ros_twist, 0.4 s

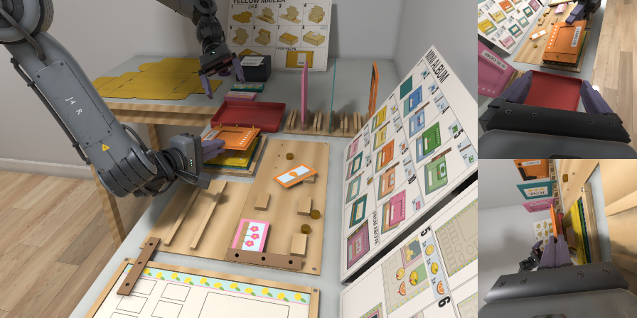R 199 -181 59, 90 42 -15, -10 -13 -99, 5. L 325 57 107, -14 -82 -55, -82 41 -40, 94. Base. Camera -50 -876 463, 34 79 -52, 90 -43 -5

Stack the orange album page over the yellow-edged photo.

right_twist: {linear: {x: 0.000, y: 0.000, z: -0.003}, angular: {x: -0.05, y: 0.05, z: -0.01}}
right_gripper: {position: 0.036}
left_twist: {linear: {x: 0.000, y: 0.000, z: 0.000}, angular: {x: 0.00, y: 0.00, z: 0.00}}
left_gripper: {position: 0.094}
cmd_vel: {linear: {x: 0.000, y: 0.000}, angular: {z: 0.000}}
